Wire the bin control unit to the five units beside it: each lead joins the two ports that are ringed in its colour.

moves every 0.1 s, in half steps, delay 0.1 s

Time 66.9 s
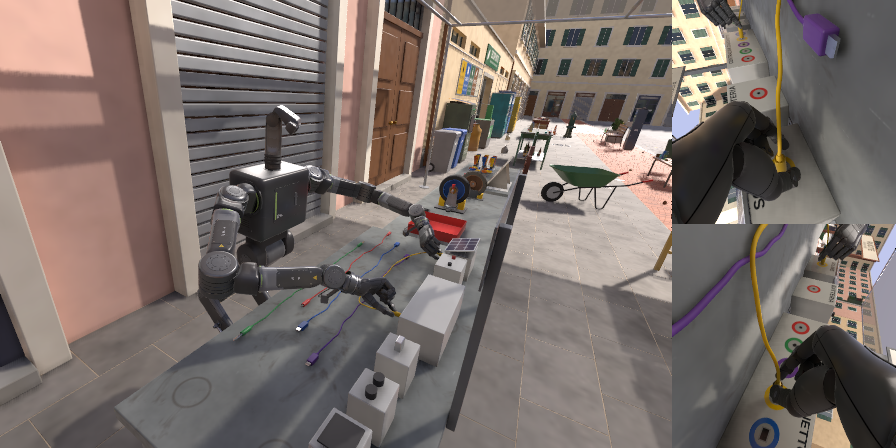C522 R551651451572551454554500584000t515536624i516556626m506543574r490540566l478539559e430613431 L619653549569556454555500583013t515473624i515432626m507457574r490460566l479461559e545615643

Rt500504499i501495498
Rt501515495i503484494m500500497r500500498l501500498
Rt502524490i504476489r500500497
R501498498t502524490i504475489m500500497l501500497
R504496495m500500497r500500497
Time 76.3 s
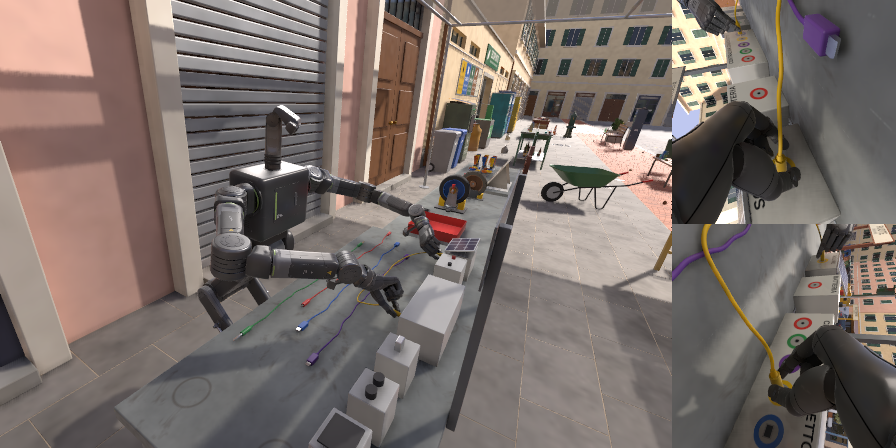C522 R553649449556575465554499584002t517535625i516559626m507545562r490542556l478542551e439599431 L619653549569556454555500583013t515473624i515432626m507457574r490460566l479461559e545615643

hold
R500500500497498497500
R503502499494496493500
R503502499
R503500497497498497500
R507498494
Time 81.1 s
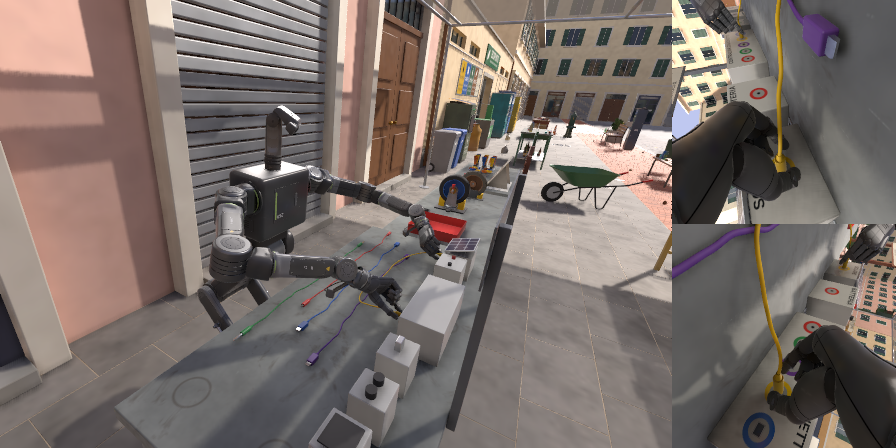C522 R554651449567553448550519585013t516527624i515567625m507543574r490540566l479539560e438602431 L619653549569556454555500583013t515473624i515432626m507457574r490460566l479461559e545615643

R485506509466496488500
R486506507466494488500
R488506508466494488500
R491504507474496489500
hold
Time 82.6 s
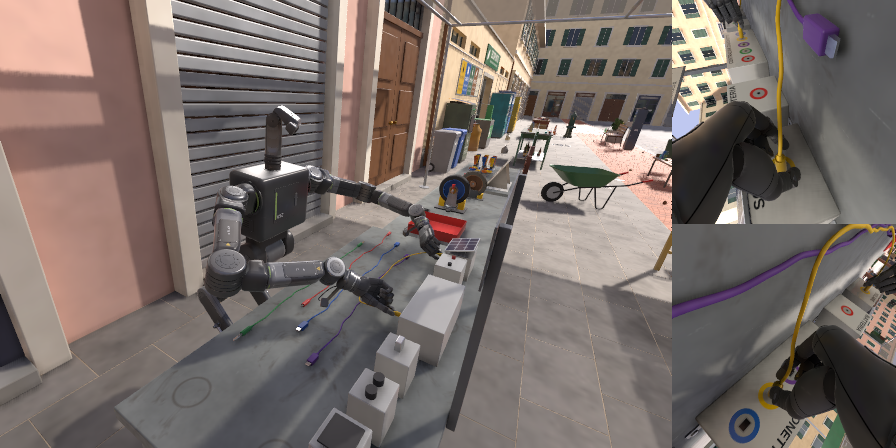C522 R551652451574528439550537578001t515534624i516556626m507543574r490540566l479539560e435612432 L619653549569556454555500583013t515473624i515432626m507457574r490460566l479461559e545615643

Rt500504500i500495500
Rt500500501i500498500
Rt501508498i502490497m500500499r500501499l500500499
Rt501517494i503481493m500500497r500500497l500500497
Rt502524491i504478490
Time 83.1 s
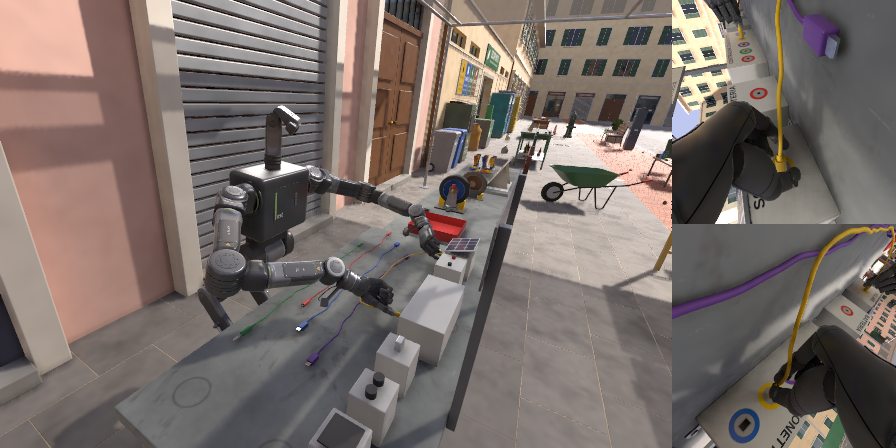C522 R551652451574528439550537578000t515534625i517551625m507543573r490540565l479539559e435612432 L619653549569556454555500583013t515473624i515432626m507457574r490460566l479461559e545615643

Rt502525491i504478490m500500497r500500497l501500497
R499496497t502522493i503482492m500500497r500500497l501501497
R504496495t501515496i502489496m500500497r500500497
R507496494m500500497r500500497l500500498
Rt501517495i502485494m500500497r500500497l500500498
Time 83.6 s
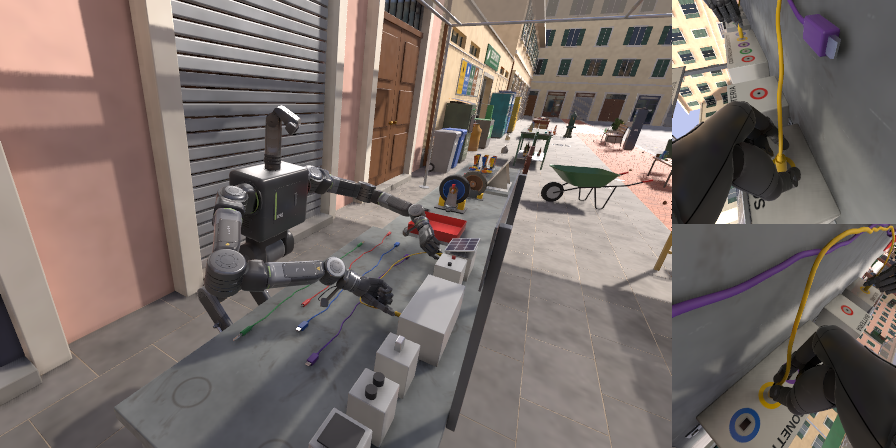C522 R551652451574529439550537578000t515535625i517551626m507543568r490540560l479540555e435612432 L618653549569555454555500583013t515473624i515432626m507457574r490460566l479461559e545615643

Rt502519494i503483493m500500497l500500498
R505498493t502522492i504481492m500500497r500501498l500501498
Rt502524491i504479491m500500497
Rt503529488i505474487m500501498l500501499
R507498490t504535484i507469482r499501499l500501499
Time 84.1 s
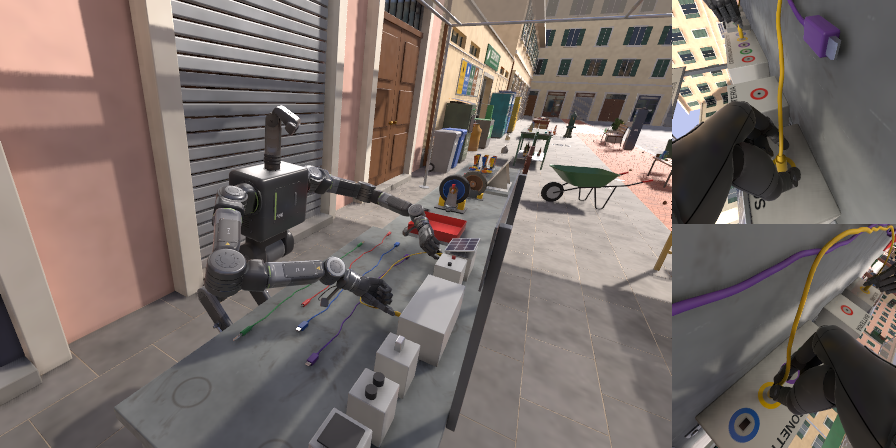C522 R551652451574529439550537578000t515535625i517550625m507544563r491541557l479541552e435612432 L618653549569555454555500583013t515473624i515432626m507457574r490460566l479461559e545615643

R509498489t504536483i507468481m500501499
R512496488r499502499
R514496487
R515498485i506473483
R517496486
R516496487t505529486i505474485
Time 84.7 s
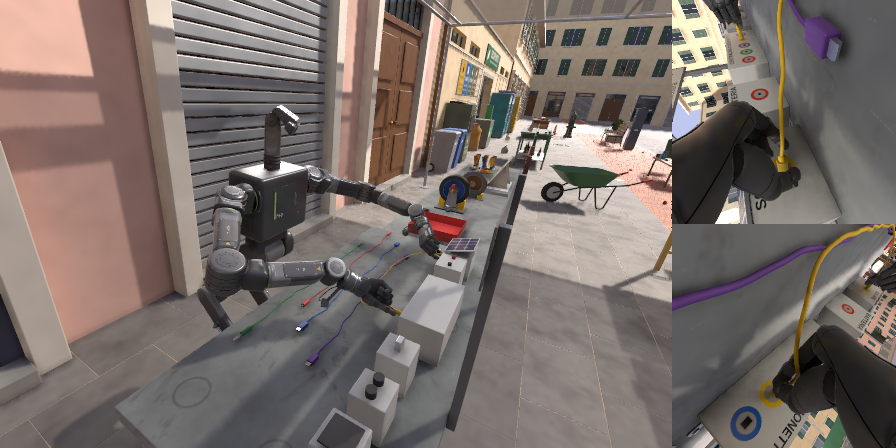C522 R552651450574529439550537578000t513539624i518546624m507545562r490543556l478541551e436611432 L618653549570555454555500583013t515473624i515432626m507457574r490460566l479461559e545615643

Ri505475485m500500501
Rt507530486i505474485
Rt507532485i505473483
Rt507533484i506472482
hold
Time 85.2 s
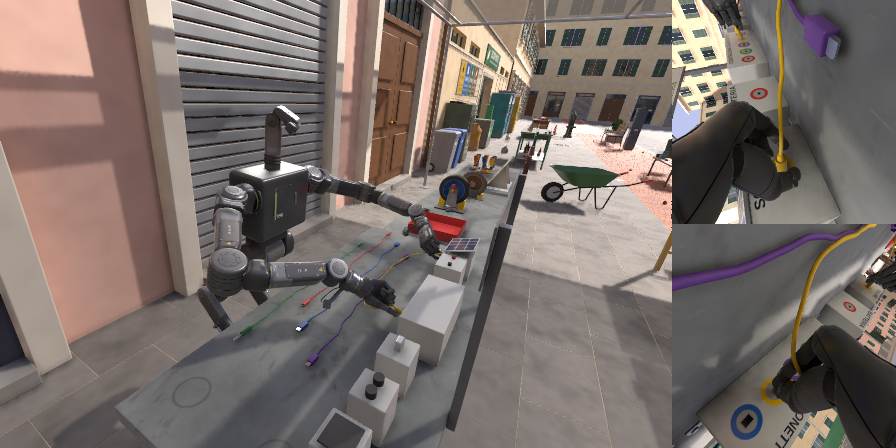C522 R553651449574529439550537578000t511539624i518545624m507545562r490543556l478541551e436611432 L618653549569555454555500583013t515473624i515432626m507457574r490460566l479461559e545615643

Rm500500501
hold
hold
Ri505474483
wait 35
R504498495
R505502493t508530486i505476485
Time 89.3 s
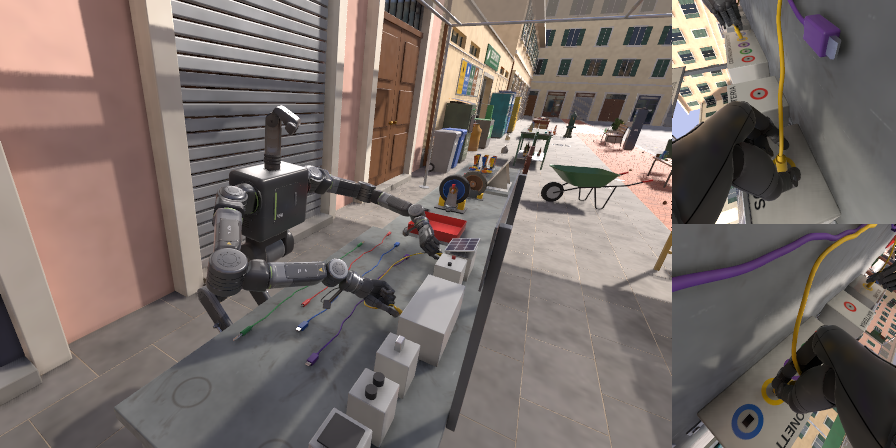C522 R553652449574529439550537578000t510540624i518543623m507545562r490543556l478541551e436611432 L618653549569556454555500583013t515473624i515432626m507457574r490460566l479461559e545615643

R504504491t508528488i504478487
R504504491t508527489i504480488
R503504493t509523490i503484490
R503506493t509519492i503488493
R503506493t508517493i502490494
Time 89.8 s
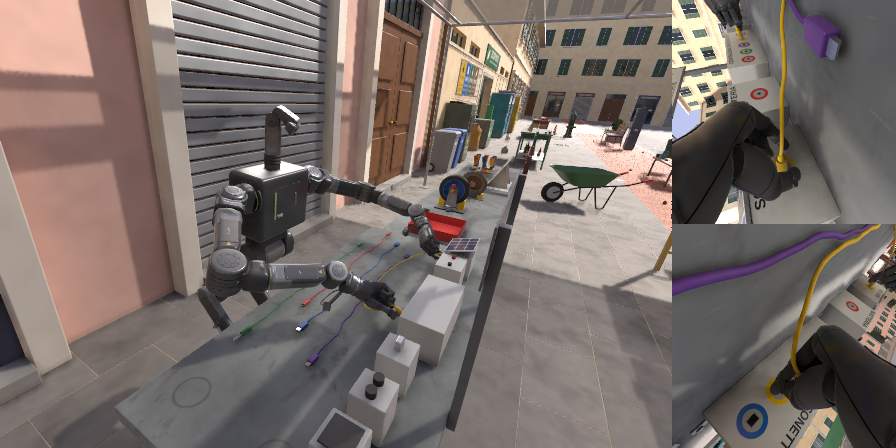C522 R553653448574528439550537578000t509548621i520535619m507545561r490543556l478541551e436612432 L618653549569555454555500583013t515473624i515432626m507457574r490460566l479461559e545615643

R501504492t508516493i502491494
R501502494t508515494i502490494
hold
Rt508514494
Ri502490494
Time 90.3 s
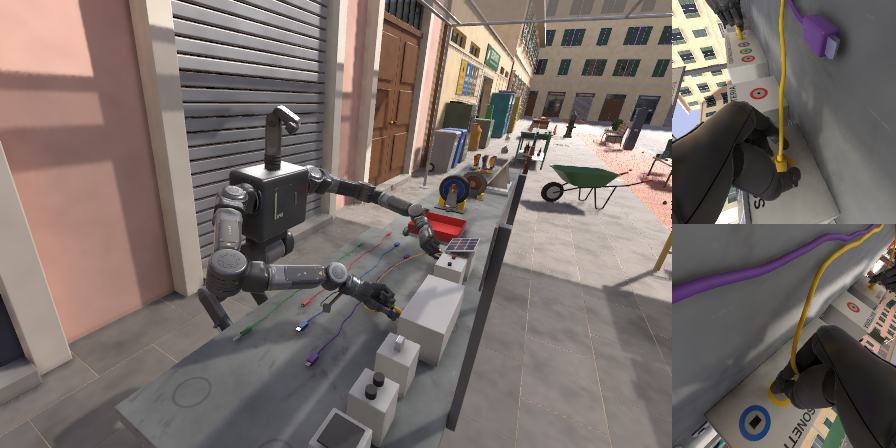C522 R553654448575528440550537579000t509550621i519536620m507545561r490543556l478541551e435612432 L619653549569556454555500583013t515473624i515432626m507457574r490460566l479461559e545615643

hold
hold
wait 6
R498498499500500500500
hold
hold
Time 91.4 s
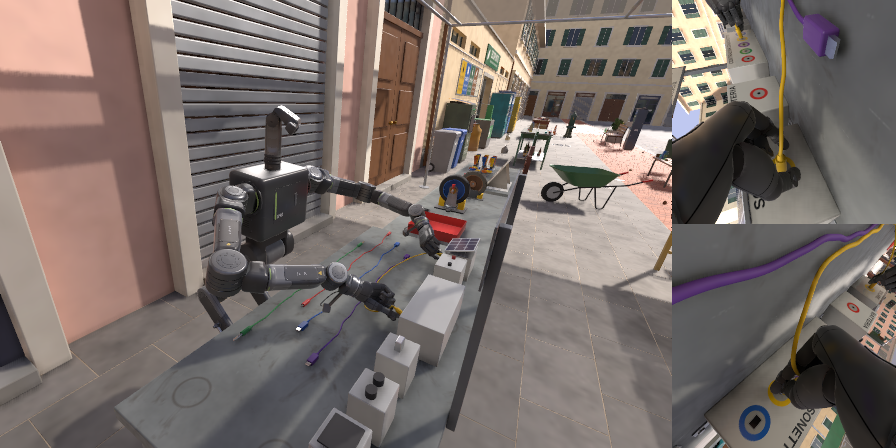C522 R553654448575528440549537579000t509550621i519536620m507545561r490543556l478541551e435612432 L619653549569556454555500583013t515473624i515432626m507457574r490460566l479461559e545615643

hold
hold
R498498499
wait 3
Rt508512495i502492495m500500502
Rt507500499i499504501m500499505r500499502l500500501
Rt506485503i497522505m500498508r500498507l500499503
Rt506477504i496531506m500497509r500498506l501498507
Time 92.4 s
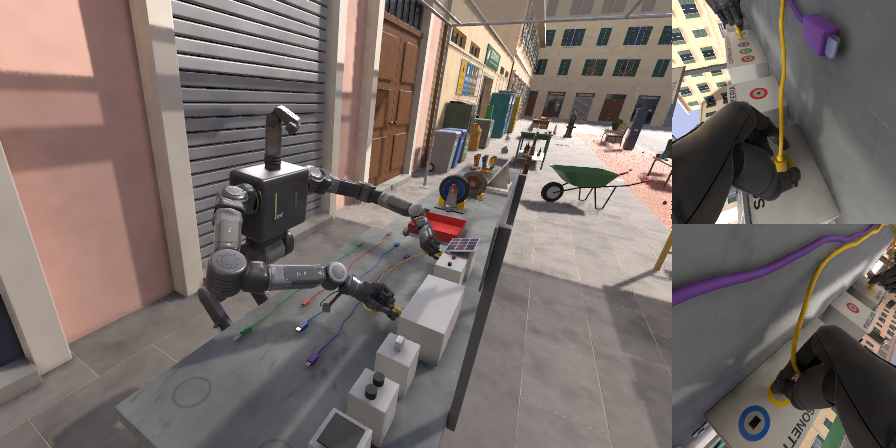C522 R553653448575528440549537579000t509549620i519537619m507544565r490541559l478541552e435612432 L619653549569556454555500583013t515473624i515432626m507457574r490460566l479461559e545615643

Ri495534507m499499509l501499504
Ri496530506m499501509r500500502
Ri499508501r500500502l500500502
Ri500499500m500501504
Ri500496500r500500502
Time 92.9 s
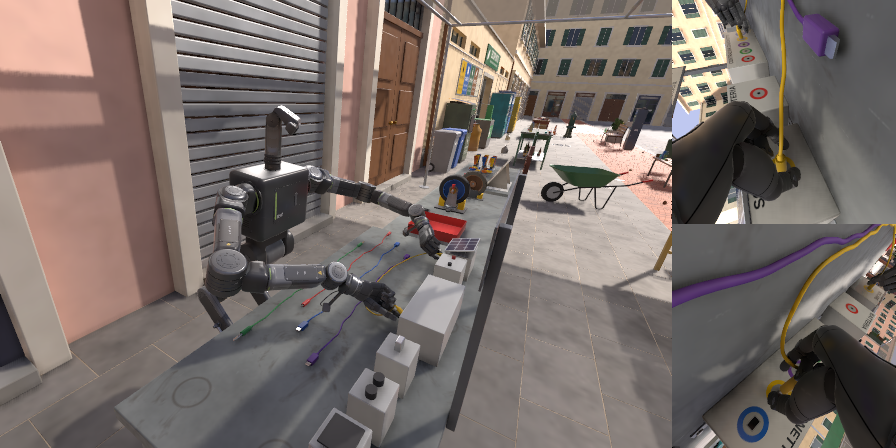C522 R553653448575528440549537579016t515527624i515570626m506544577r490540564l478540558e435612432 L619653549569556454555500583013t515473624i515432626m507457574r490460566l479461559e545615643

Rr500500502l500500501
hold
Rl501499501
Rm500500499
hold
R496502489501502503500m500500498
R490504483504502506500
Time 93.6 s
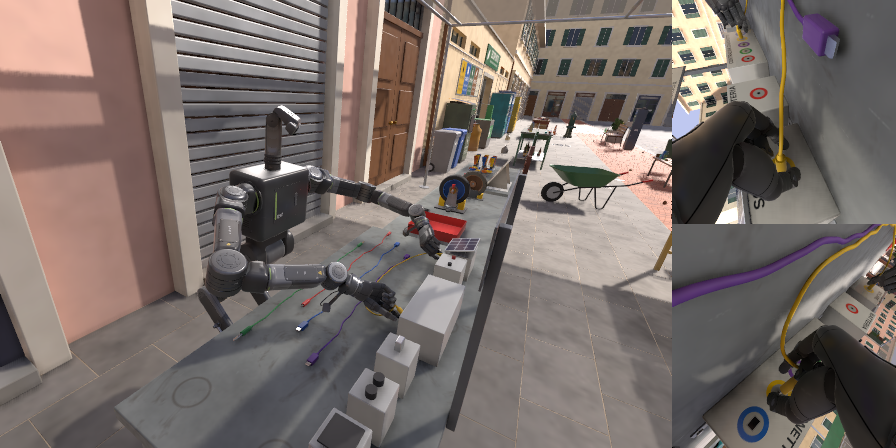C522 R553654448575529440549537579015t515526624i515568626m506545576r490540566l479539560e435612432 L619653549569556454555500583013t515473624i515432626m507457574r490460566l479461559e545615643

R485506478506502507500m500499498
R485504478506502507500
R485504478503502508500m500498499
R487504479503502508500
R489504480505500509500
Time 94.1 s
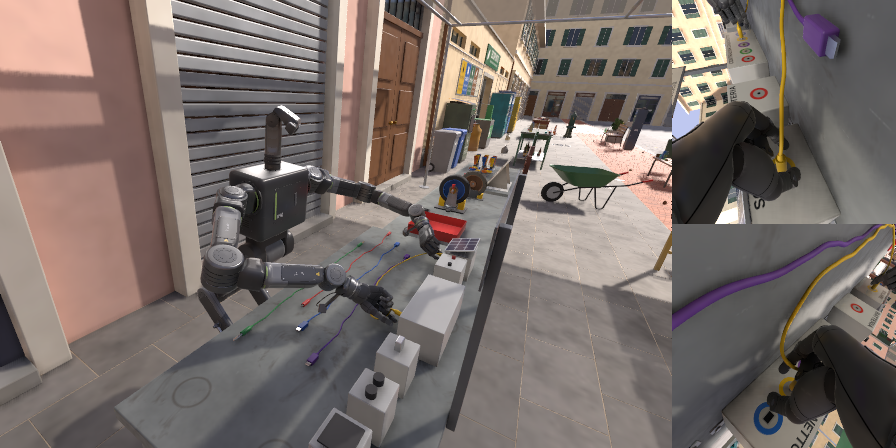C522 R549655444572536441547537580014t515526625i515567626m506543573r490540566l479539560e433607430 L619653549569556454555500583013t515473624i515432626m507457574r490460566l479461559e545615643

R492504479506500507500
R497502481
R501500487501502503500
R503498493m500501501
Rm500501502
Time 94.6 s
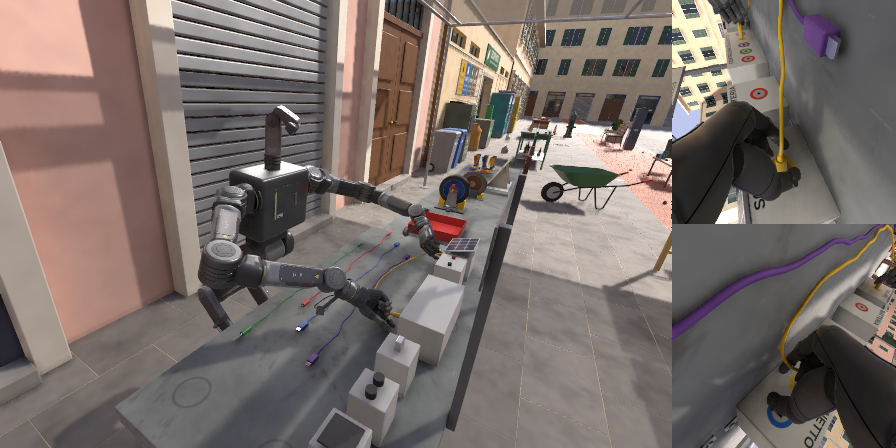C522 R548657441571540442546537581014t515526625i515567626m506543573r490540566l479539560e433604430 L618653549569556454555500583013t515473624i515432626m507457574r490460566l479461559e545615643

hold
hold
R504496500m500501502
R507496503
R511496505m500501502
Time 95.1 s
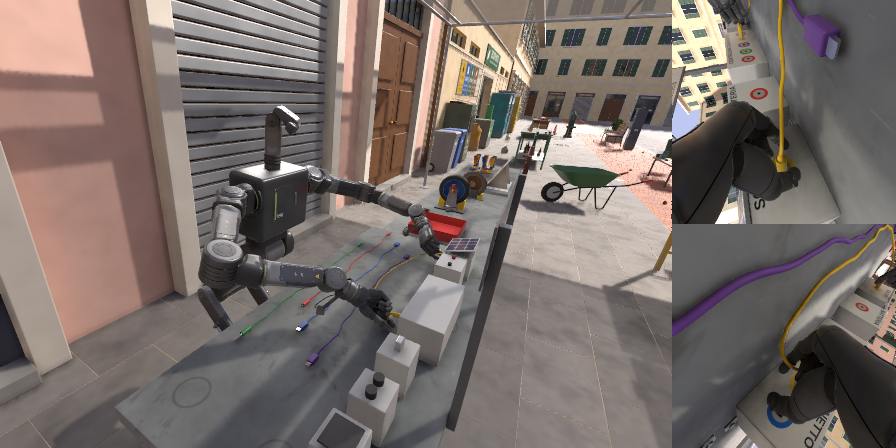C522 R548657442571540442546537581015t515526625i515567626m506543574r490540566l479539560e433604430 L618653549569556454555500583013t515473624i515432626m507457574r490460566l479461559e545615643

R512498503m500501502
R512498497
R510498491
hold
hold
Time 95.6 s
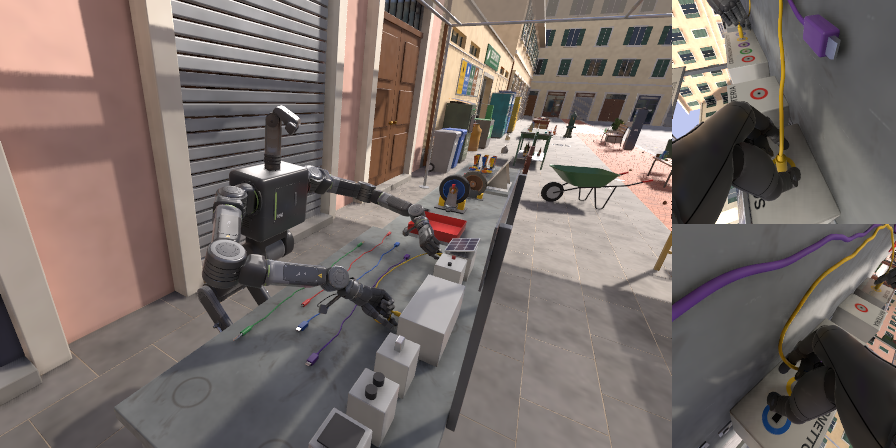C522 R550657443571540442545537581015t515526625i515568626m506544574r490540566l479539560e435604430 L618653549569555454555500583013t515473624i515432626m507457574r490460566l479461559e545615643

hold
R507496490
R509496489
R510496487m500500502
R510496487
R510496487
R511496485
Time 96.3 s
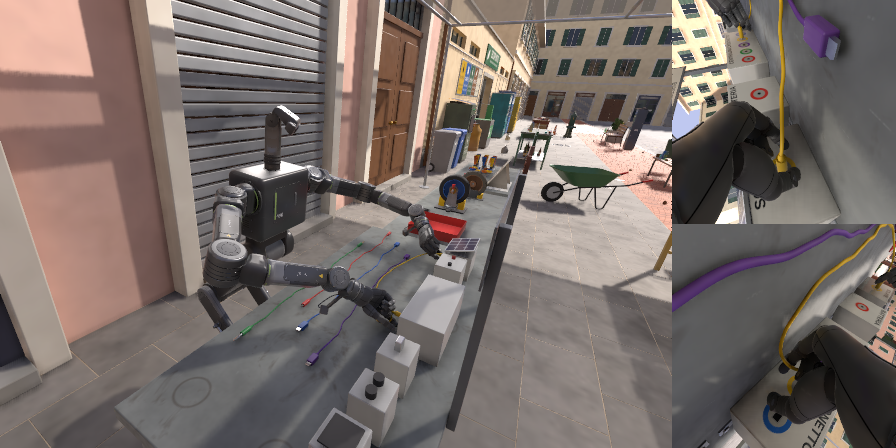C522 R551657442571540442545537581015t515526625i515568626m506544574r490540566l479539560e436604430 L618653549569555454555500583013t515473624i515432626m507457574r490460566l479461559e545615643

Rm500499501
hold
hold
hold
R510496487
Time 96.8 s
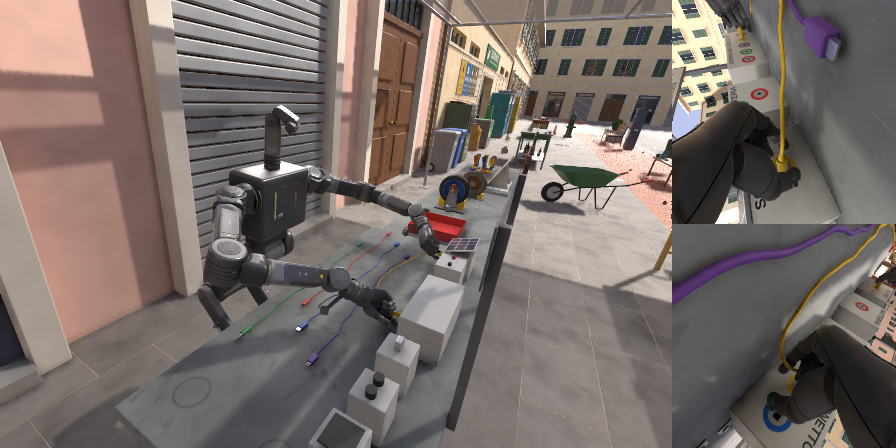C522 R551656442572539443545537581014t515526625i515567626m506543574r490540566l479539560e436604430 L618653549570555454555500583013t515473624i515432626m507457574r490460566l479461559e545615643

R513496486
R513496484
R516496483m499501503r501500500
R516496483
R516496483m500501503
R517498481
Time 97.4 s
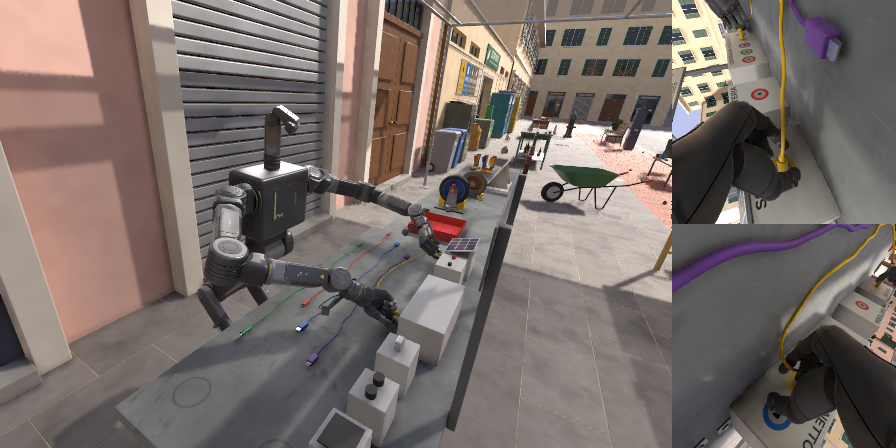C522 R552656441572539443545537581014t515526625i515567626m505543574r491540566l479539560e437603430 L618653549570555454555500583013t515473624i515432626m507457574r490460566l479461559e545615643

R517496481
R517496481r499500500
hold
Rm500501503
hold
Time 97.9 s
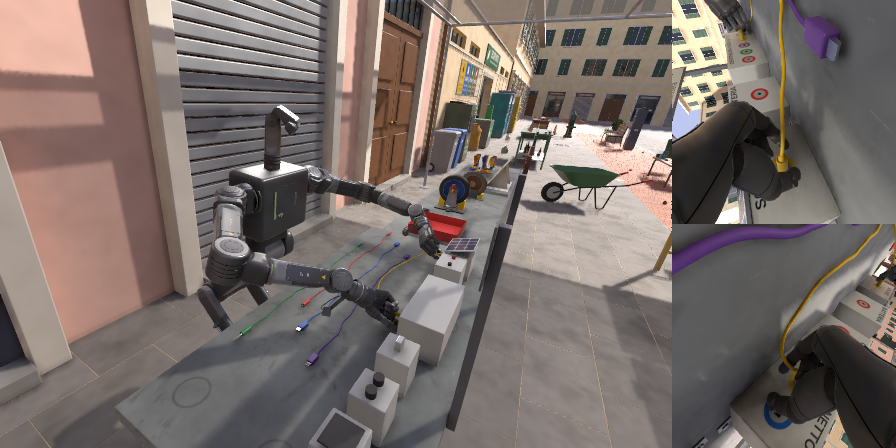C522 R553656441572539443544537582014t515526625i515567626m506543574r490540566l479539560e438603431 L618653549570555454555500583013t515473624i515432626m507457574r490460566l479461559e545615643

hold
R509496489
R505498493
R504498495m501500503
R501498498
R498498499
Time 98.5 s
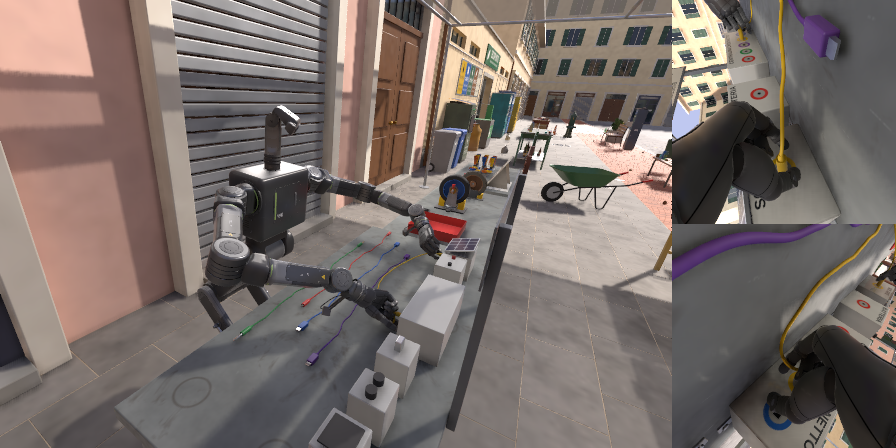C522 R553656441572539442545537581015t515526625i515568626m506543576r490540566l479539560e437603431 L618653549569555454555500583013t515473624i515432626m507457574r490460566l479461559e545615643

R496498498m500500501
hold
Rm500501500
hold
Rm500500499
hold
R498498499
R495498502
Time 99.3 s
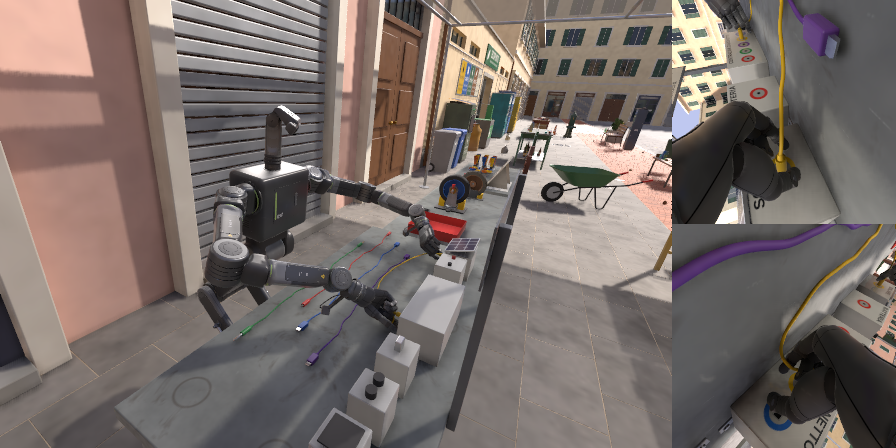C522 R552656441571540442546537581015t515526625i515568626m506544575r490540566l479539560e437604430 L619653549569556454555500583013t515473624i515432626m507457574r490460566l479461559e545615643

R492498503
R492496503
R489496504
R489496504m499500500
R489498506
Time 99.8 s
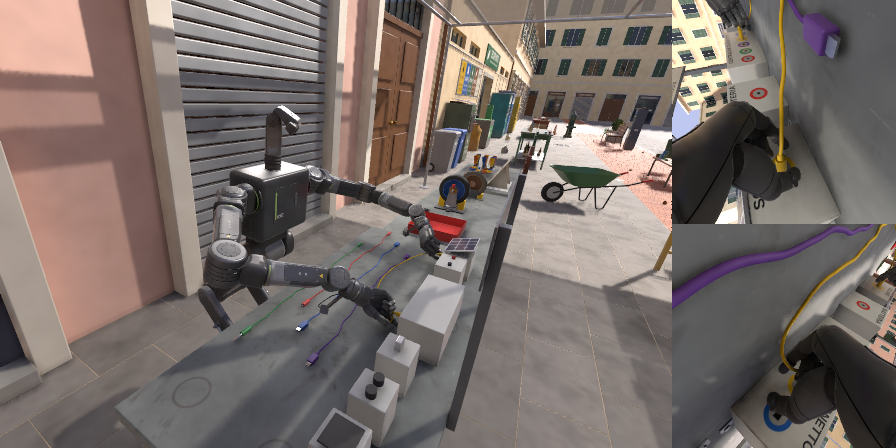C522 R550656442571540442546537581015t515526625i515567626m506544575r490540566l479539560e435604430 L619653549569556454555500583013t515473624i515432626m507457574r490460566l479461559e545615643

R489498506
R489500506
R488498508
R489498506m501500500
hold
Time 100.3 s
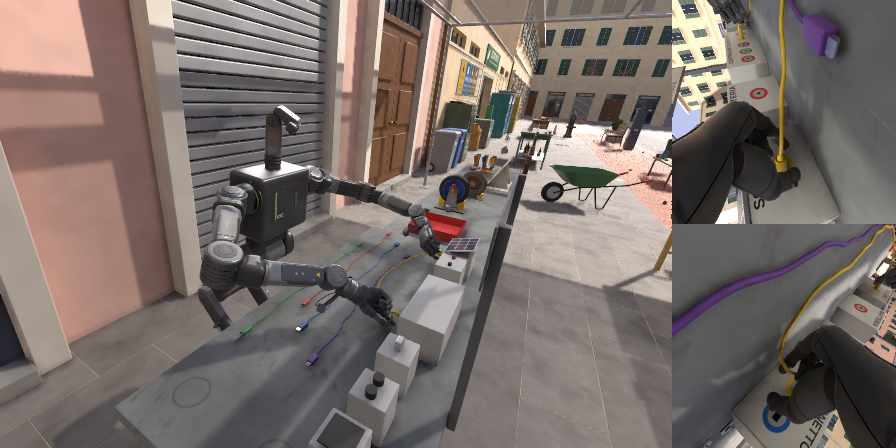C522 R548656444571540442546537581015t515526625i515567626m506544575r490540566l479539560e433605430 L619653549569556454555500583013t515473624i515432626m507457574r490460566l479461559e545615643

hold
hold
R499490522507502499500t500497500i500503500 L489478506498500499500t500504500i500495500
R500478541514504497500 L479460513
R495464546519506497500 L472454519
R489454536519506497500 L471460518i500499500
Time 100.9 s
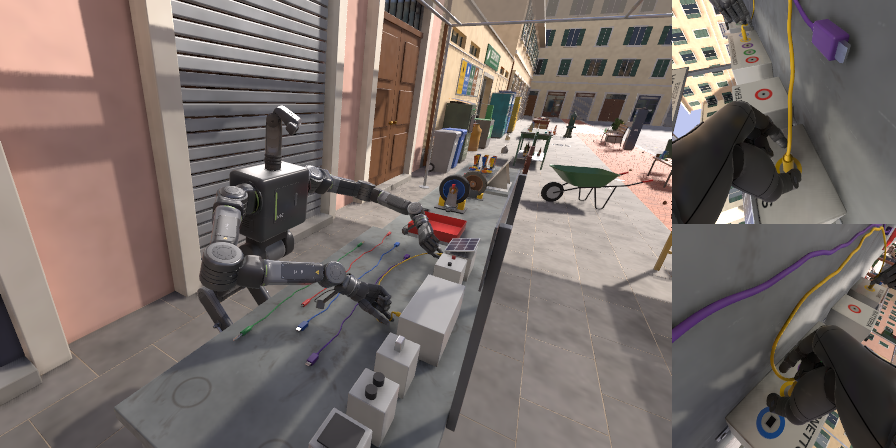C522 R548654449570543443548532582018t515524625i515570626m507544575r490540566l479539560e433606430 L616649551570555454555500583019t515476624i515428626m507457574r490460566l479461559e544612648

R483448525519506497500 L471468516
R478446517519504497500 L471470516i500501500
R474446510520504498500 L471470518
R469450506518508499500 L471472516500498500500i500501500
R466468494514520497500 L472482510501484503500
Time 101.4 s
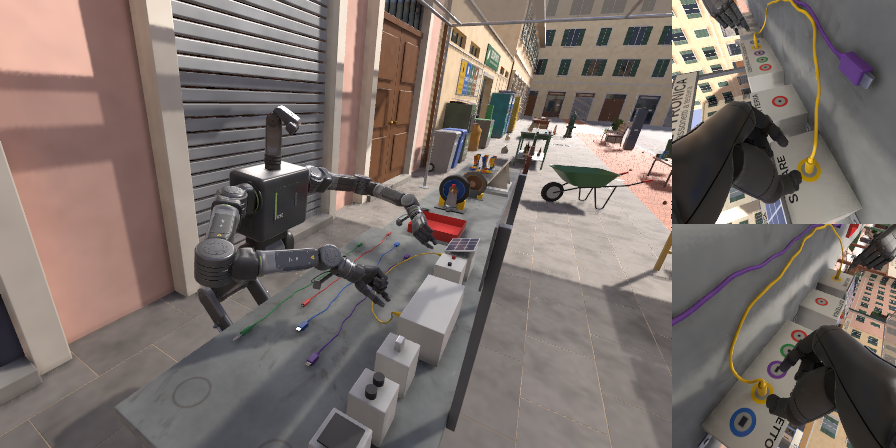C522 R543642455568551448552516584019t515523625i515570626m507544575r490540566l479539560e427602429 L609641555570555454555500584019t515477624i515428626m507457574r490460566l479461559e540607655

R464488478510532498500 L475494502500470504500
R462502471510538498500 L475498498498464506500
R467500471508536497500 L477498497498468506500
R468500473506534496500 L477500497498470506500
R469500471505534498500e489504500 L479500498499468506500
